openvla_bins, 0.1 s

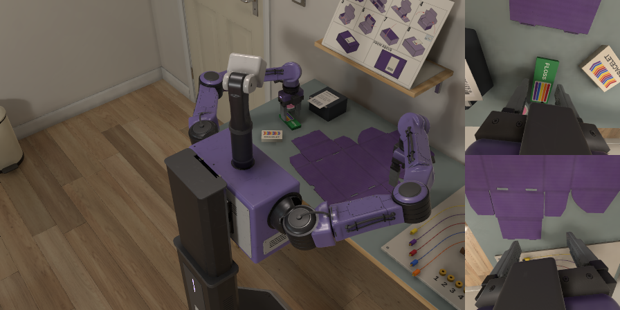R 574 68 1735, 6 75 65, 77 -45 45, 94. L 244 -170 2165, 6 75 66, -90 33 -29, 55. Base. Camera 2125, -6 -75 -65

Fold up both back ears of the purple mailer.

128 128 128 128 128 128 255 139 124 112 129 133 128 149 128 128 128
